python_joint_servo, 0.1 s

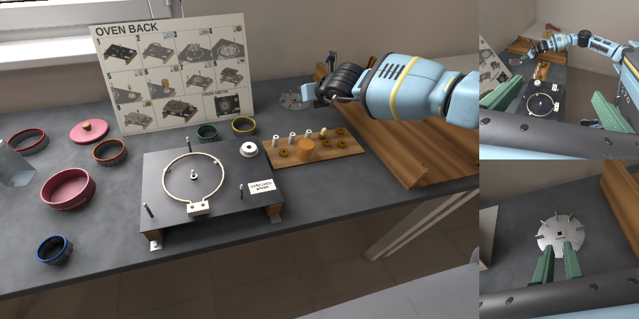R joints 117 43 -110 65 -119 28 48, 770 -384 861, 76 -1 -65, -1 -100 0, 16. L joints 97 42 -19 92 -57 91 -32, 498 208 1220, 0 -95 -33, -100 0 0, 110. Torso joints 385. Base. Head -14 49. Camera 198 -19 1285, 64 -16 -75, -25 -97 0
right.servo_j([2.036, 0.749, -1.918, 1.134, -2.071, 0.491, 0.835])
right.gripper.move(0.016)
left.servo_j([1.687, 0.728, -0.327, 1.606, -1.002, 1.585, -0.557])
left.gripper.move(0.110)
torso.move(0.385)
base.move(0.000, 0.000, 0.000)
head.move(-0.251, 0.850)

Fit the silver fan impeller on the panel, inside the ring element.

right.servo_j([2.031, 0.742, -1.917, 1.125, -2.071, 0.489, 0.835])
